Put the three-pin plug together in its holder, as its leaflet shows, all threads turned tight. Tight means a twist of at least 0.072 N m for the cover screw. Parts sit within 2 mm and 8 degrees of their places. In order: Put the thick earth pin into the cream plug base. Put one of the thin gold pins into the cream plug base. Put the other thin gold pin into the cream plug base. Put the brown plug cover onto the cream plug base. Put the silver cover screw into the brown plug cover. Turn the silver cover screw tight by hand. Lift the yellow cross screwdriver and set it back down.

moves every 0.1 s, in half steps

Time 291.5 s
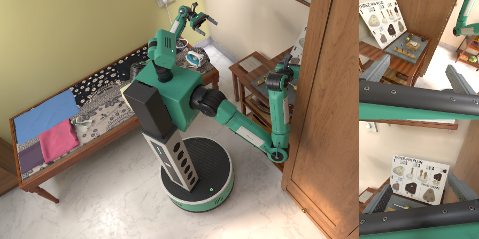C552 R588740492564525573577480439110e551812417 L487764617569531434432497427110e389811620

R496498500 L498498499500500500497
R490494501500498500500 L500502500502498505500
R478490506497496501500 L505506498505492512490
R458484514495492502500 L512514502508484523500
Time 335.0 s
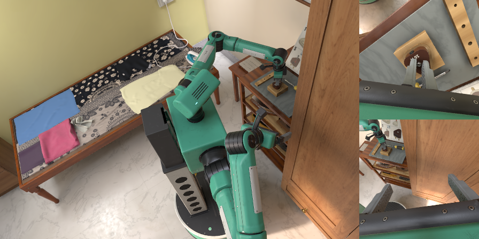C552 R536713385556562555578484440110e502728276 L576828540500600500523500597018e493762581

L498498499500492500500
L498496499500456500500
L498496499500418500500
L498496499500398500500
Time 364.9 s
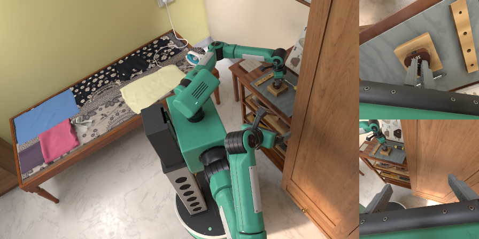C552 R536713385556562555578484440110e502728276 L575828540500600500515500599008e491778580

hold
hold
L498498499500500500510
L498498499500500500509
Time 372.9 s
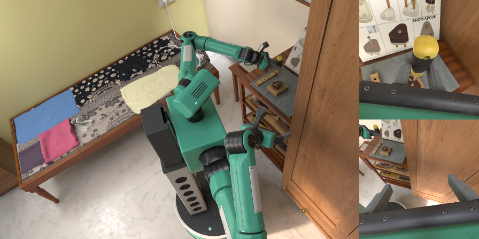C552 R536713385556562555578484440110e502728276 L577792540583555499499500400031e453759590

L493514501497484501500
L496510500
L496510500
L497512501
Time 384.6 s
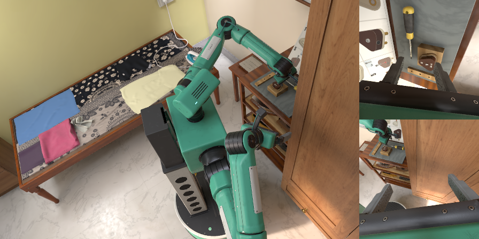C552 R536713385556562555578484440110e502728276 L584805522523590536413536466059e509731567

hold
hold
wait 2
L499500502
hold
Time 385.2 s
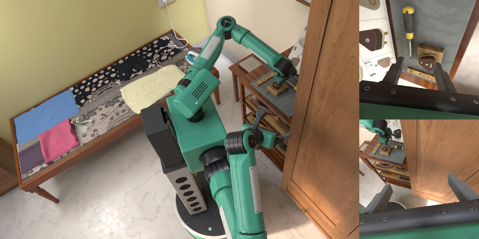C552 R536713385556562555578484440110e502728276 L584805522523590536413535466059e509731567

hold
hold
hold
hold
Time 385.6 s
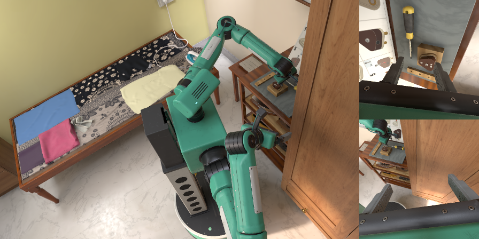C552 R536713385556562555578484440110e502728276 L584805522523590536413535466059e509731567

hold
hold
hold
hold
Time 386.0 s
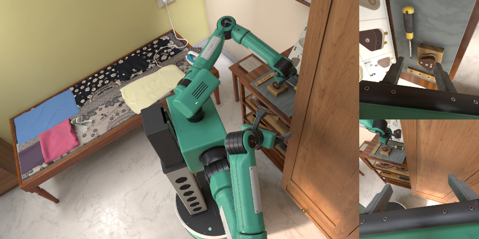C552 R536713385556562555578484440110e502728276 L584805522523590536413535466059e509731567

done
